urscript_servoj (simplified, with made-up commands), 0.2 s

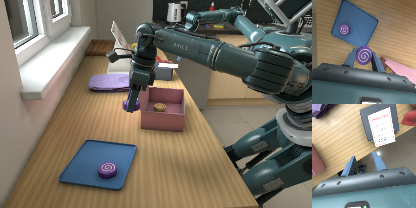R joints 130 59 -119 112 -81 79 -131, 458 -277 152, 24 0 -97, -1 -100 0, 50. L joints 122 60 -114 87 96 -84 42, 529 392 172, 24 6 -97, 30 -95 1, 42. Torso joints 258. Base. Camera 332 1013 488, 17 -88 -43, -98 -21 4
right: servoj([2.2616, 1.0263, -2.0849, 1.9553, -1.4086, 1.3732, -2.2783])
right: rq_move(140)
left: servoj([2.1368, 1.0408, -1.9841, 1.5190, 1.6828, -1.4727, 0.7376])
left: rq_move(158)
set_torso([0.258])
set_base([0.000, 0.000, 0.0000])

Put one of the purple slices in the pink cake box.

left: servoj([2.2345, 1.1119, -1.9535, 1.7459, 1.7138, -1.5684, 0.8697])
left: rq_move(161)
set_base([0.000, 0.000, 0.0002])
